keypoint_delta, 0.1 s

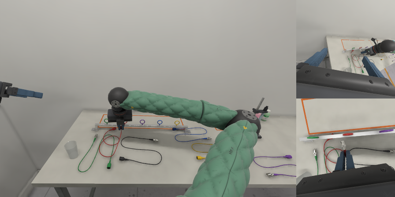R -115 479 531, -3 98 21, 99 0 16, 6. L -442 264 454, 48 56 68, 88 -25 -41, 110. Camera 554, 3 49 87, 100 -5 0

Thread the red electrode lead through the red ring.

R510501505511501504500501498 L500500500500500500500500500
